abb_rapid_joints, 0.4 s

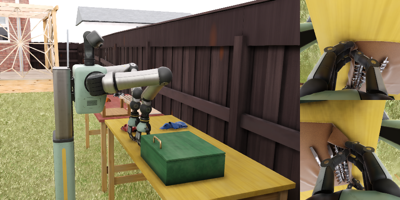R joints 101 19 -124 121 -58 0 8, 365 -82 33, -9 0 -100, -100 0 9, 0, tips 0 -10 145, 23 -3 145, 0 6 149, -23 -2 144. L joints 100 22 -125 124 -59 -8 7, 360 107 20, -4 1 -100, 100 1 -4, 0, tips 0 11 145, 23 0 145, 0 -6 148, -23 0 145. Torso joints 748. Base. Camera -126 -1734 634, 31 94 -18, 95 -31 1
T_ROB_R: MoveAbsJ [101.5,18.6,-123.9,120.9,-57.7,-0.3,7.7], vmax, fine, tool0;
T_ROB_R: g_MoveTo 0.0;
T_ROB_R: Set_thumb [0.0,-10.3,144.8];
T_ROB_R: Set_index [23.0,-2.9,144.7];
T_ROB_R: Set_middle [0.0,6.3,148.9];
T_ROB_R: Set_ring [-23.0,-1.8,144.3];
T_ROB_L: MoveAbsJ [99.7,21.9,-125.3,124.4,-58.7,-7.6,7.5], vmax, fine, tool0;
T_ROB_L: g_MoveTo 0.0;
T_ROB_L: Set_thumb [0.0,10.9,145.3];
T_ROB_L: Set_index [23.0,0.2,145.1];
T_ROB_L: Set_middle [0.0,-6.4,148.0];
T_ROB_L: Set_ring [-23.0,-0.2,145.2];
Set_torso [747.5];
Set_base [0.0,0.0,0.0];

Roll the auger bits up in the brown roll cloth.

T_ROB_R: MoveAbsJ [101.8,18.7,-123.7,119.7,-58.0,1.7,6.7], vmax, fine, tool0;
T_ROB_R: g_MoveTo 0.1;
T_ROB_R: Set_thumb [0.0,-2.7,141.2];
T_ROB_R: Set_index [23.0,-3.0,144.7];
T_ROB_R: Set_middle [0.0,-5.1,144.3];
T_ROB_R: Set_ring [-23.0,-1.7,144.3];
T_ROB_L: MoveAbsJ [100.0,22.3,-124.7,122.9,-58.8,-4.1,5.8], vmax, fine, tool0;
T_ROB_L: Set_thumb [0.0,1.3,141.4];
T_ROB_L: Set_index [23.0,1.2,144.7];
T_ROB_L: Set_middle [0.0,2.0,145.3];
T_ROB_L: Set_ring [-23.0,0.8,144.7];
